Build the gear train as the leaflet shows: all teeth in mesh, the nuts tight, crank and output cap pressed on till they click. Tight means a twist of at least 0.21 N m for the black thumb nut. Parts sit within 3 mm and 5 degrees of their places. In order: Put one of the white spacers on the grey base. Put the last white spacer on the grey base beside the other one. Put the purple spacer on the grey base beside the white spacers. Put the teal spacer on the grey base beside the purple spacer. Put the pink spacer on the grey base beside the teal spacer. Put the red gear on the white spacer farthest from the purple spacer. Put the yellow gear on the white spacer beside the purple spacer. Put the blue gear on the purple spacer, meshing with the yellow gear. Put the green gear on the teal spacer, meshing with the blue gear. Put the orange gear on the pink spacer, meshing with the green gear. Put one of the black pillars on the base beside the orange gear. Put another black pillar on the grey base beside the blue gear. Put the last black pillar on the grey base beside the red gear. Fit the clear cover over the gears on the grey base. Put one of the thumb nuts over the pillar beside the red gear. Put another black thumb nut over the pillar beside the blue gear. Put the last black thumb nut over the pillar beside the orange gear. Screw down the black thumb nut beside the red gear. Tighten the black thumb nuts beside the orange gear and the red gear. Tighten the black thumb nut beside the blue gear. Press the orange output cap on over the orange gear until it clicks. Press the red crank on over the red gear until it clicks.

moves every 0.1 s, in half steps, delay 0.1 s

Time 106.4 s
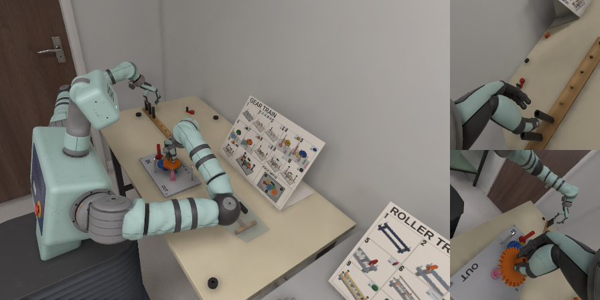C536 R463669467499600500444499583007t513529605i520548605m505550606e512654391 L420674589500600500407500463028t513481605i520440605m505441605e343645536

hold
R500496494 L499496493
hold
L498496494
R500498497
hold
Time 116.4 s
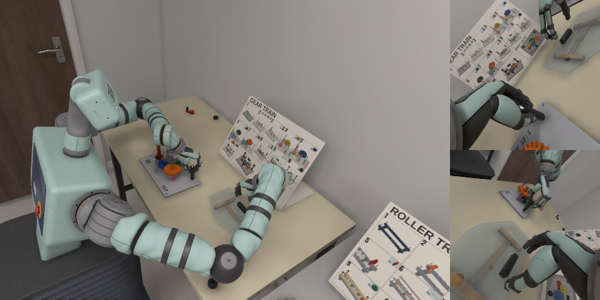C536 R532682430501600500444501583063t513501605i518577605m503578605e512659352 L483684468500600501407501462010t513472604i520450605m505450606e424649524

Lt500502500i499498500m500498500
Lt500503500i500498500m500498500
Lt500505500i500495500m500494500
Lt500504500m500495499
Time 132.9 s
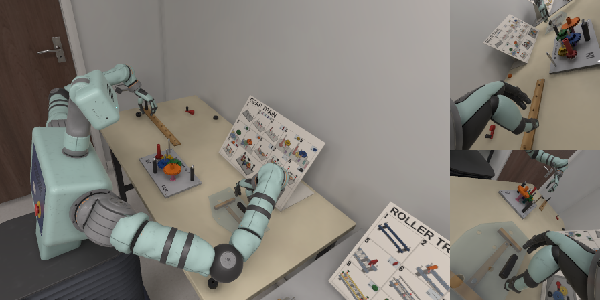C536 R532682430501600500444501583063t513501605i518578605m503578605e512659352 L422669554500600497400501509028t512481605i520440606m505441606e335647532

L475500586504464502500
L475500586504464502500
L473500588503464500500
L474500585503462500500
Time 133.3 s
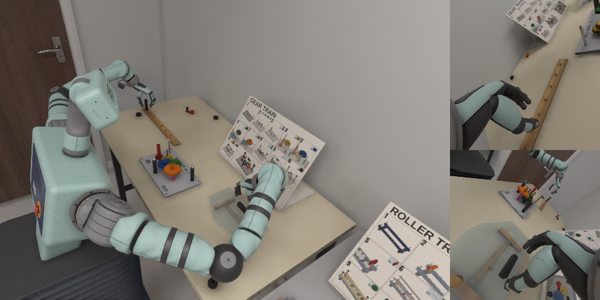C536 R532682430501600500444501583063t513501605i518578605m503578605e512659352 L416669576500600497402500478028t512481605i520440606m505441606e336645533

Re500502503 L474500585504462502500e522488510
L475500586504464502500
L475500583503464500500
L477500577503464500500
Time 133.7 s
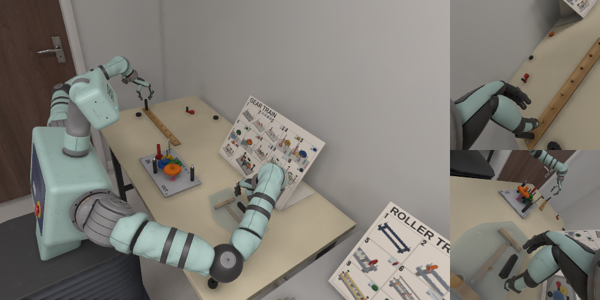C536 R532682430501600500444501583063t513501605i518578605m503578605e512659352 L411669593500600498410500456028t512481605i520440606m505441606e340642535

L480502565504466502500
L484512546504478502500
L490522528
L494522511501496501500
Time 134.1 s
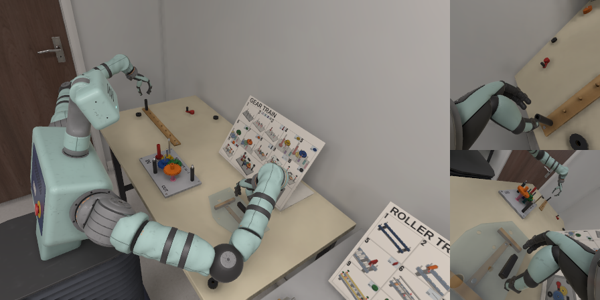C536 R532682430501600500444501583063t513501605i518578605m503578605e512659352 L407671609500600499423500436028t512481605i520440606m505441606e347643537

L499512501
L499506496
hold
L497498497
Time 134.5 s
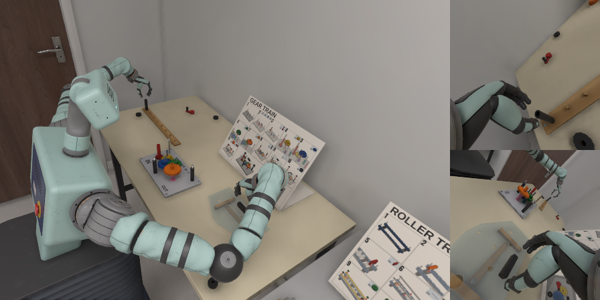C536 R532682430501600500444501583063t513501605i518578605m503578605e512659352 L407675610500600499424500435028t512481605i520440606m505441606e347644537

hold
hold
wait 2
L498496494
L499496493
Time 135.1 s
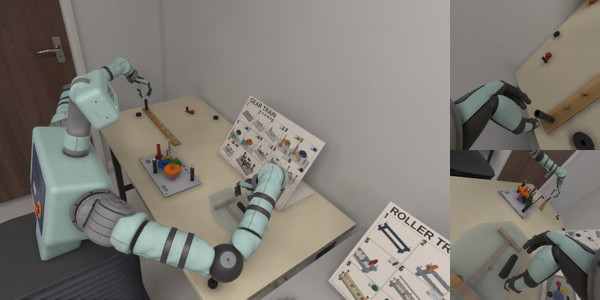C536 R532682430501600500444501583063t513501605i518578605m503578605e512659352 L406675610500600499424500435028t512481605i520440606m505441606e346644537

hold
hold
hold
L500508494501502499500
L502522493t500496500i500504500m500504500
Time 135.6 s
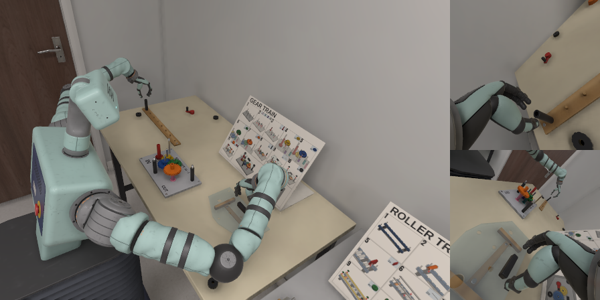C536 R532682430501600500444501583063t513501605i518578605m503578605e512659352 L407675610500600500424500435028t512481605i520440606m505441606e346645537

L500534494t500493500i500506500m500506500
L499540496
L499534496t500494500i500506500m500506500
L499522496t500495500i500506500m500506500
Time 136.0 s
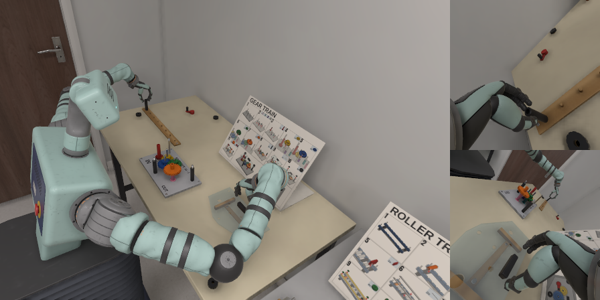C536 R532682430501600500444501583063t513501605i518578605m503578605e512659352 L407683609500600500423500436017t512475605i520446606m505446606e345649537

Lt500495500i500506500m500506500
L497498497t500497500i500505500m500502500
Lt501495498i500502499m500503498
Lt501490496i499503498m500504497
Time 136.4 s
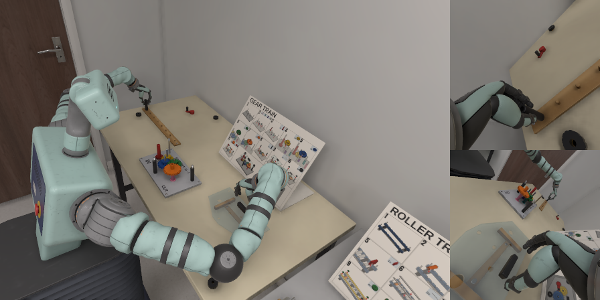C536 R532682430501600500444501583063t513501605i518578605m503578605e512659352 L407685609500600500423500436011t513473605i520450606m505450606e345649537

L499496496
L499482496t500492497
L502464493t500493498m500505498
L519450483i499504499
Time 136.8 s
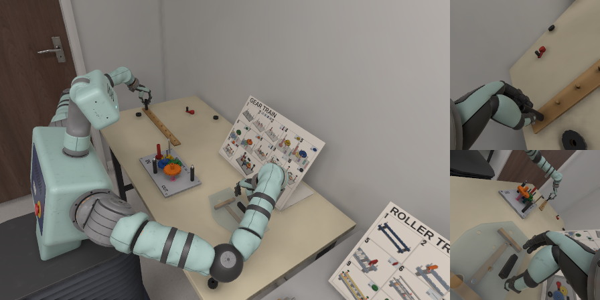C536 R532682430501600500444501583063t513501605i518578605m503578605e512659352 L407683609500600500423500436009t513471604i520450605m505450605e345648537

L540446467
L561454451
L576468441t500490497
L582474438t500489497i499505499m500506498
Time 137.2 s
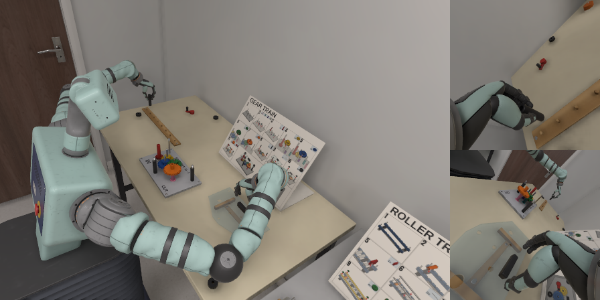C536 R532682430501600500444501583063t513501605i518578605m503578605e512659352 L418674601500600500423500436009t513472604i520450605m505450605e348643538

L581476434i499505498
L574476429m500506497
L567476422
L556478413t501489496
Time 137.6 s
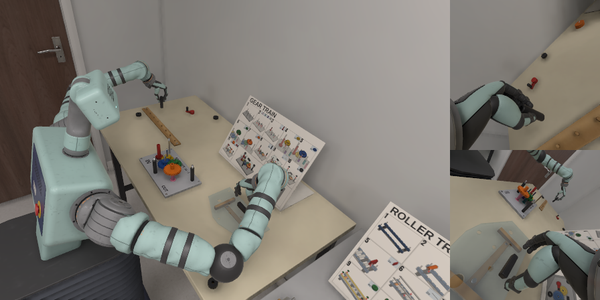C536 R532682430501600500444501583063t513501605i518578605m503578605e512659352 L434670589500600500423500436009t513471604i520451605m505450606e353643539

L547478408
L534480403
L523482399
L515484399
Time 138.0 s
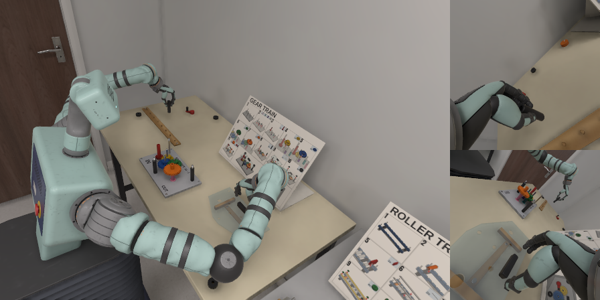C536 R532682430501600500444501583063t513501605i518578605m503578605e512659352 L446666566500600501423501436008t513471604i520451605m505450605e357640540

L510484397
L508484394
L508484394
L508484397
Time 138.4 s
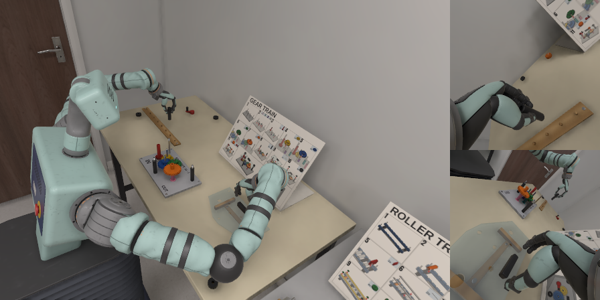C536 R532682430501600500444501583063t513501605i518578605m503578605e512659352 L450663543501600501423501436008t513471604i520451605m505450605e360637541

L508484397
L508486397
L507488403
L506496422
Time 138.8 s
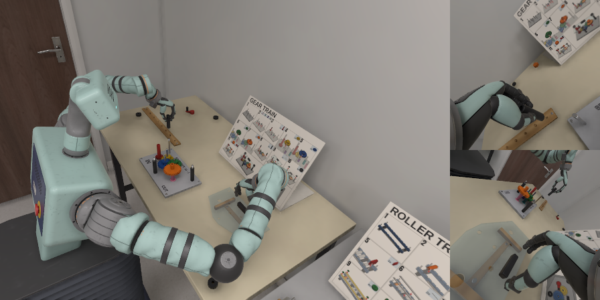C536 R532682430501600500444501583063t513501605i518578605m503578605e512659352 L452660521501600501423501436008t513471604i520451605m505450605e372634542

L505506448
L500510473
L498508491e510518502
L496506498t500491497i500504499m500505498
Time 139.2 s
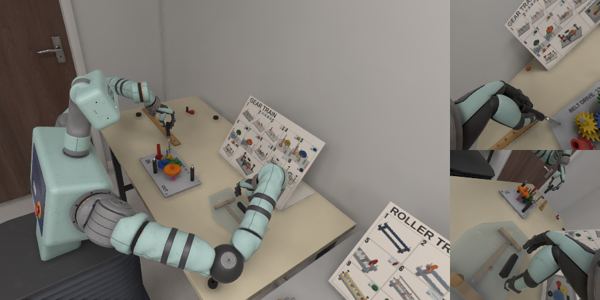C536 R532683430501600500444501583063t513501605i518578605m503578605e512659352 L453662511501600500423501436008t513471604i520451605m505450605e378635542

L497502500t500493498i500503499
hold
hold
hold
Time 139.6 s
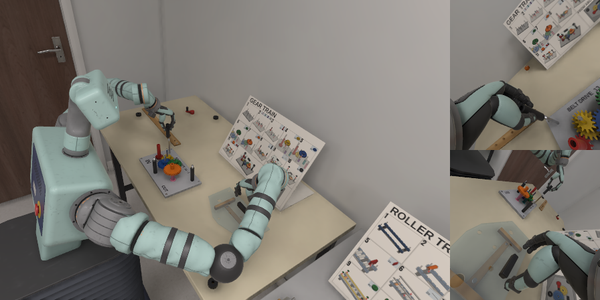C536 R532682430501600500444501583063t513501605i518578605m503578605e512659352 L453663511500600500423500436009t513471604i520451605m505450605e378636542

hold
hold
L499498501
hold
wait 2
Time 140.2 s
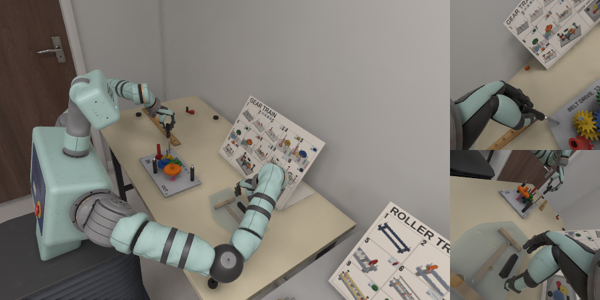C536 R532682430501600500444501583063t513501605i518578605m503578605e512659352 L453663511500600500423500436009t513471604i520451605m505450605e377636542

L500500497504500499500
L503504497507500499500
L501504499
L499502499
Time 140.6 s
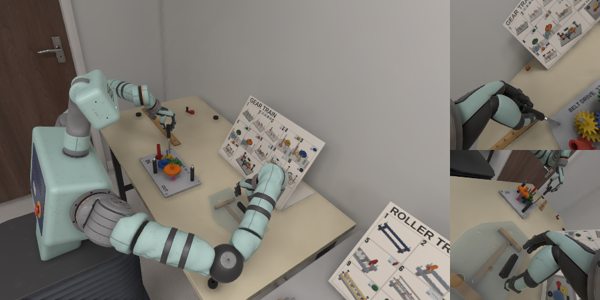C536 R532683430501600500444501583063t513501605i518578605m503578605e512659352 L454664511501600503423503436009t513471604i520451605m505450605e379636542

L497502500
L497504500
L499508499
L499512499
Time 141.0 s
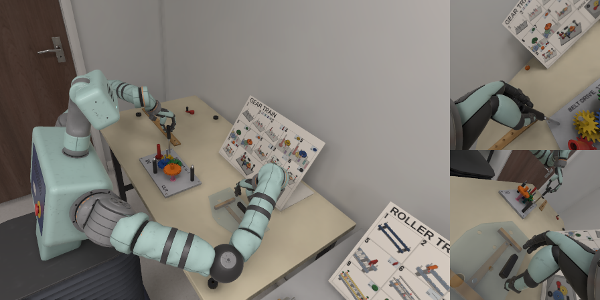C536 R532682430501600500444501583063t513501605i518578605m503578605e512659352 L454665511501600503423503436009t513471604i520451605m505450605e379637542

L499518499
L499526499
L496540498
L497550500
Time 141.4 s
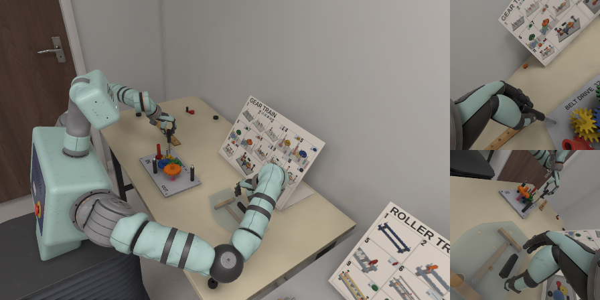C536 R532682430501600500444501583063t513501605i518578605m503578605e512659352 L454673511501600503423502436009t513471604i520451605m505450605e378641542

L499552499
L499548499t500494499i499502500m500503499
L499534499t500498500i500501500m500501500
L499518499t500501500i500499500m500499500
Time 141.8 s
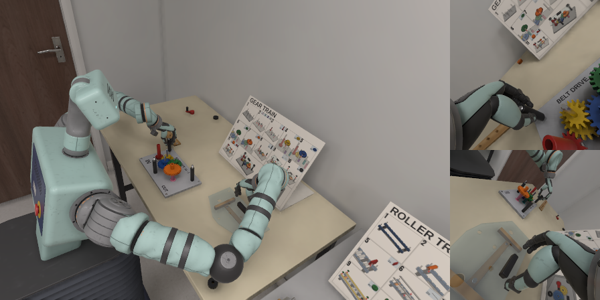C536 R532682430501600500444501583063t513501605i518578605m503578605e512659352 L454683511501600503423502436010t513472605i520450605m506449606e377648542

L497506500m500499500
Lt500502500i500498500m500498500
Lt500502500i500497500m500497500
L499498499t500504500i500496500m500496500
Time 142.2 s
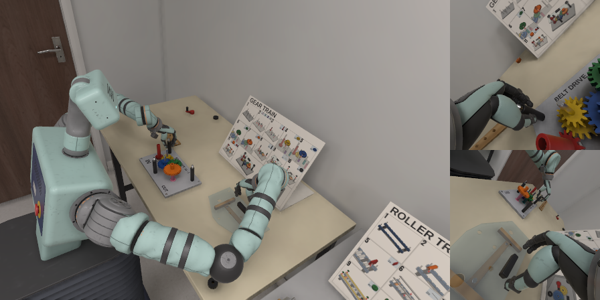C536 R532682430501600500444501583063t513501605i518578605m503578605e512659352 L454685511501600503423503436014t512474605i521448605m506447606e377649542

Lt500503500
Li500497500
R497498500
R499508501
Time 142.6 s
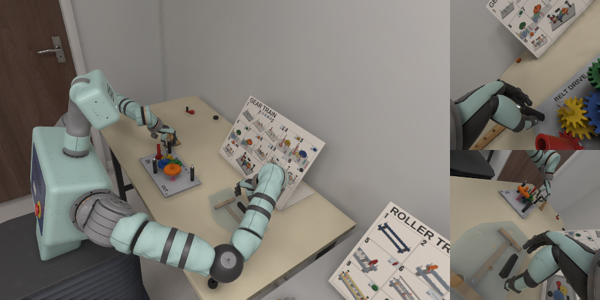C536 R532683430501600500444501583063t513501605i518578605m503578605e512659352 L454685511501600503423502436020t512477605i521445605m506444606e377649542

R499518501501502501500
R497528500 Lt500501500
R499532499t500502500i500497500m500497500
R499524499t500508500i500492500m500491500
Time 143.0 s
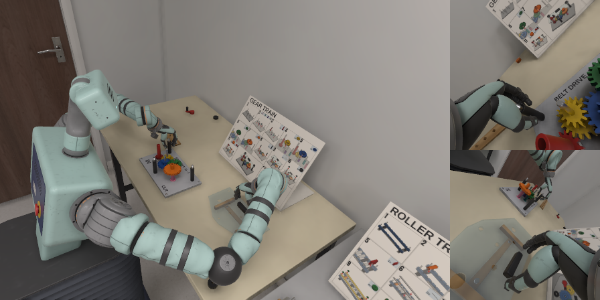C536 R532689430500600500445500583063t513502605i518577605m503577605e511663352 L454685511501600503423502436021t512477604i521444605m506444606e377649542

R497514500t500511500i500489500m500488500
R497506500t500510500i500489500m500489500
R499500499t500508500i500495500m500495500
Rt500502500i500498500m500500499
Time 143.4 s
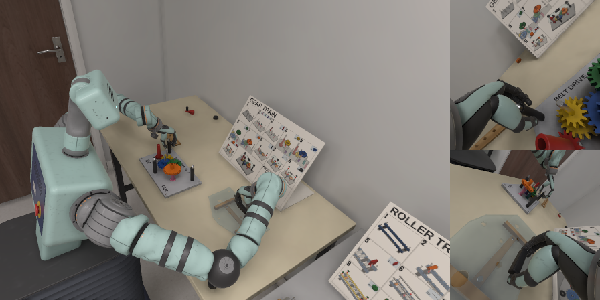C536 R532691430500600500445500583045t513509605i518568606m503565605e511664352 L454685511501600503423503436021t512477604i521444605m506444606e377649542

Rt501509499i500493499m500499499
Rt501517497i500487498m500496499
Rt501519497i500486498m500495499
Rt501521496i499484497m500493499
Ri499482497
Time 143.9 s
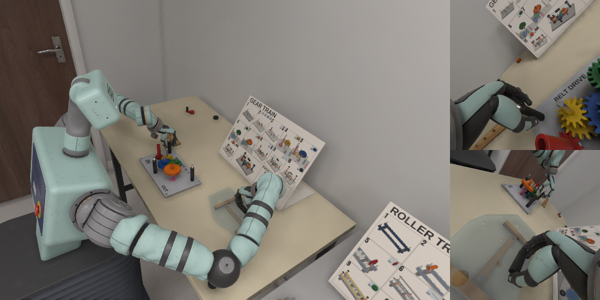C536 R532691430500600500445500583041t513511605i518568605m503562604e511664352 L454685511501600503423502436021t512477604i521444605m506444606e377649542

hold
hold
R499496499t502518497i500484498 L497494500
R499486499t502517497 L499482499
R499474499t502516498i499485498m500501501 L499464499
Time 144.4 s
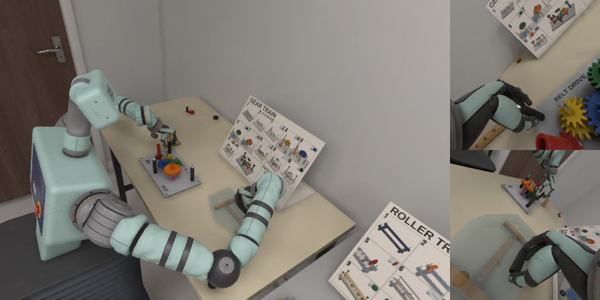C536 R532691430500600500445500583038t512512604i518569605m503558604e511664352 L454685511501600503423502436021t512477604i521444605m506444606e377649542

R499458499t502515498i499485498 L497436503
R497446500t502514498 L493422514t500502500i499497500m500498500e494462500
R493438504t502513498i499486498m500501500 L489444547500502500500t500508500i499492500m500492500
R487434509t502512498i499487498 L485474583499506501500t500509500i500491500m500491500
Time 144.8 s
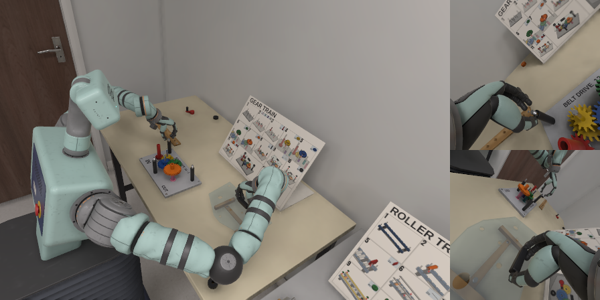C536 R532682430500600500445500583039t512512604i518569606m503558604e512658353 L453671514501600503423503436023t512478605i520443605m506443606e373641542

R476434518499500501500m500502500 L481496599497508500500i500493500
R467438526 L480506604499508499500
R458458537498500504500t502514498i500486498 L480510604500506500500
R449478545497500505500t502515498i500485498m500501501 L480510601500506500500
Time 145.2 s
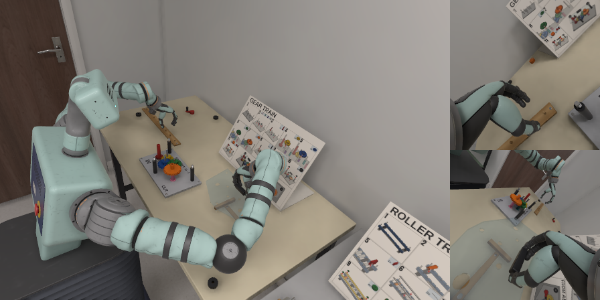C536 R528670434500600500445500583039t512511604i518569605m503558603e514652355 L450671533501600501420501440039t512486605i520435605m506435606e360640541

R443486550498500504500t502516498i500484498m500500501 L480510601500508500500
R443490550498500504500 L477508601501508499500e476512494
R442492549498500504500 L470510599501508499500
R440492550498500504500t503515498i499486498 L460514594500508500500
